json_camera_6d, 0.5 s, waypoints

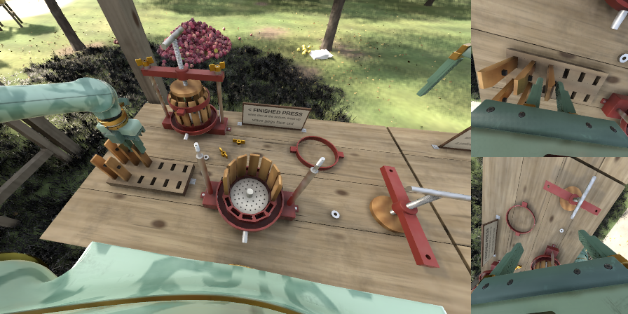R 441 -103 318, 0 59 81, 43 73 -53, 110. L -347 -30 568, 0 59 81, 99 12 -8, 26. Base. Head 9 54. Camera 1369, 0 -59 -81
{"right": {"position": [0.441, -0.103, 0.318], "rotation": [0.902, -0.347, 0.259, 0.432, 0.729, -0.531], "gripper": 0.110}, "left": {"position": [-0.347, -0.030, 0.568], "rotation": [0.140, -0.799, 0.585, 0.990, 0.115, -0.080], "gripper": 0.026}, "base": [0.000, 0.000, 0.000], "head": [0.152, 0.941]}

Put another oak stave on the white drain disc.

{"right": {"position": [0.441, -0.103, 0.318], "rotation": [0.902, -0.346, 0.259, 0.432, 0.729, -0.531], "gripper": 0.110}, "left": {"position": [-0.346, -0.029, 0.570], "rotation": [0.141, -0.799, 0.584, 0.990, 0.111, -0.087], "gripper": 0.000}, "base": [0.000, 0.000, 0.000], "head": [0.149, 0.942]}
